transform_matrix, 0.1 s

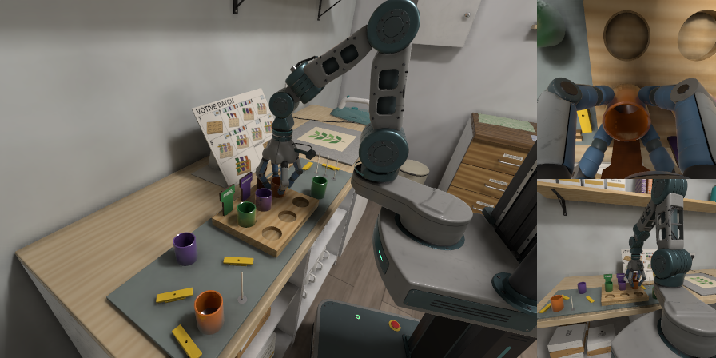R 467 -122 75, 0 -1 -100, 90 43 -1, 47, tips 0 -33 157, 32 0 157, 0 33 157, -32 0 158. Camera 357 580 520, 17 -84 -52, -97 -23 5
matrix: -0.431 0.902 -0.002 0.467 0.902 0.431 -0.009 -0.122 -0.007 -0.005 -1.000 0.075; gripper: 0.047; thumb: 0.000 -0.033 0.157; index: 0.032 0.000 0.157; middle: 0.000 0.033 0.157; ring: -0.032 0.000 0.158

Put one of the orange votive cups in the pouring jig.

matrix: -0.431 0.902 -0.001 0.467 0.902 0.431 -0.009 -0.122 -0.008 -0.005 -1.000 0.074; gripper: 0.051; thumb: 0.000 -0.036 0.157; index: 0.036 0.000 0.157; middle: 0.000 0.036 0.158; ring: -0.035 0.000 0.158
